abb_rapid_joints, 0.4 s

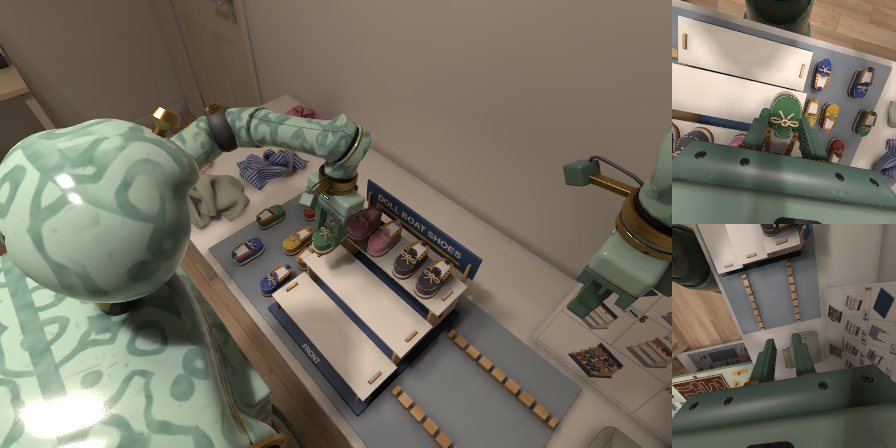R joints 149 45 -118 85 -104 126 -101, 504 -312 410, 0 0 -100, 100 0 0, 23. L joints 97 26 -76 103 150 -134 -51, 433 88 227, -20 1 -98, 1 100 1, 39. Torso joints 263. Base. Camera 145 -281 799, 42 50 -76, 75 -66 -2
T_ROB_R: MoveAbsJ [148.7,45.5,-118.2,84.5,-103.9,126.3,-100.5], vmax, fine, tool0;
T_ROB_R: g_MoveTo 23.1;
T_ROB_L: MoveAbsJ [97.1,25.9,-76.2,103.0,150.4,-133.8,-51.4], vmax, fine, tool0;
T_ROB_L: g_MoveTo 39.1;
Set_torso [262.5];
Set_base [0.0,0.0,0.0];

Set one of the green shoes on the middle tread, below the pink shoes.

T_ROB_L: MoveAbsJ [87.8,25.6,-75.3,103.1,139.6,-131.6,-54.7], vmax, fine, tool0;
T_ROB_L: g_MoveTo 33.4;
